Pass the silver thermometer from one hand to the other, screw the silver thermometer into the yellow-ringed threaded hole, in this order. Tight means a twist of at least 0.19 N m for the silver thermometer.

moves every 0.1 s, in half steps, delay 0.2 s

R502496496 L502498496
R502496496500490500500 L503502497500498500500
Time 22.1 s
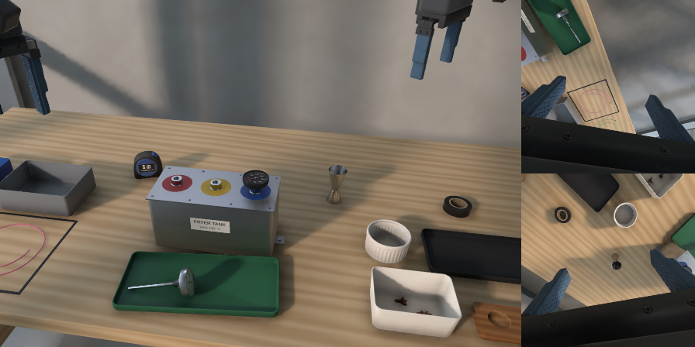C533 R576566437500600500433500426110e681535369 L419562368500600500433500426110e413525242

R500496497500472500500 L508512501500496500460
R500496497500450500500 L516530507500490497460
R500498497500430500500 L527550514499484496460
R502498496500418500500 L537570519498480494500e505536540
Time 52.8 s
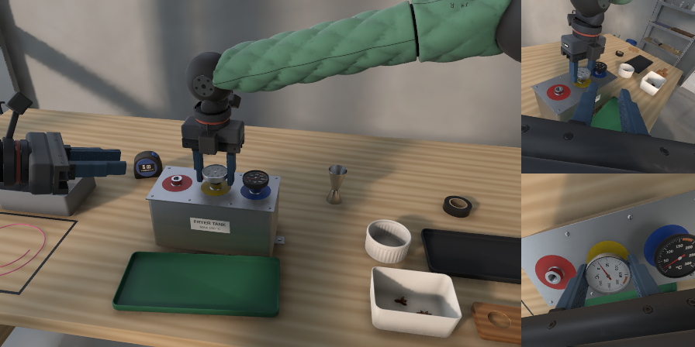C533 R478624432500600500596500472052e596534397 L446591396586526545546500411030e402600247

R500496497498618501500
R500496497498618501500
R499496496500616500500
R499496496499618498500
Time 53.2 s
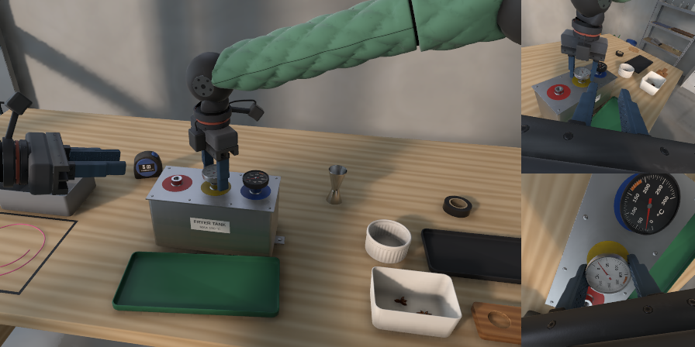C533 R478624432500600500544500410052e594527395 L445591396586526545546500411030e402600247

R497496497498616501500
R499496498498616501500
R499496498498618501500
R499496498498618501500e448476479
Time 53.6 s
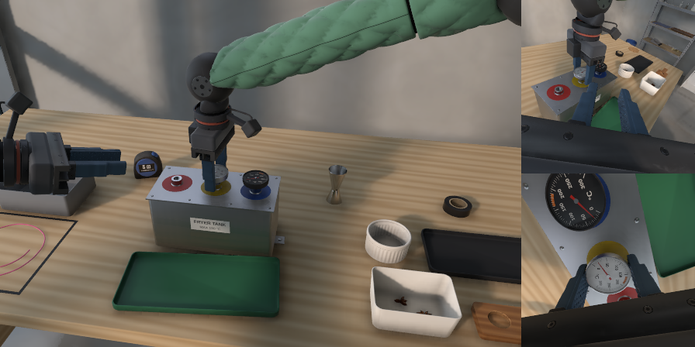C533 R478624432500600500473500404052e589520391 L446591396586526545546500411030e402600247

R499496498498620501500
R499496498498620501500e464496491
R499496498498616501500e478514505
R499496498498618501500e485520510
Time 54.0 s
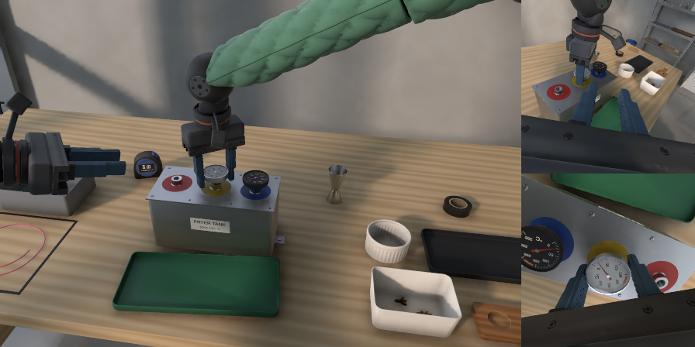C533 R478625432500600500406500466052e583512385 L445591396586526545546500411030e402600247

R499496498498620501500e484518509
R499496498498618501500e485520510
R499496498500616500500e485520510
R500496497500614500500e488524513
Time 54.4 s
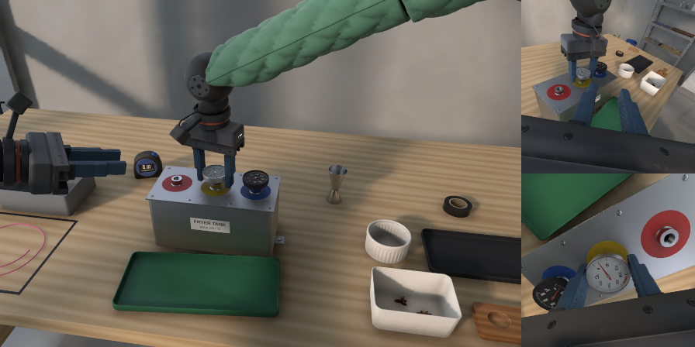C533 R478625432500600500412500548052e582511384 L445591396586526545546500411030e402600247

R500496497501608502500e498538523
R502496499500594500512e509552532
R502496499500558500500e505546527
R502496499501518502500
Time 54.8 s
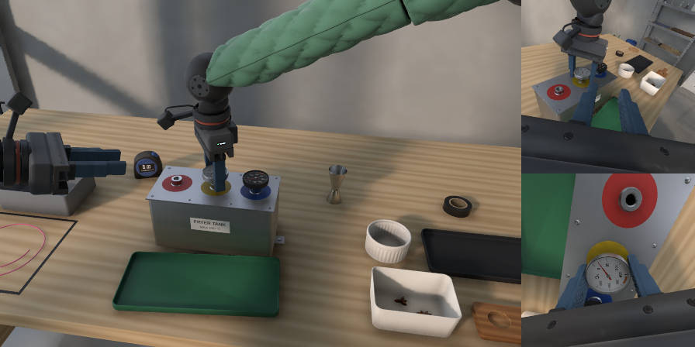C533 R478625432500600500463500593052e584513386 L445591396586526545546500411030e402600247

R500496497501464502500
R499496496500420500500
R500496497500394500500
R502496499500384500500
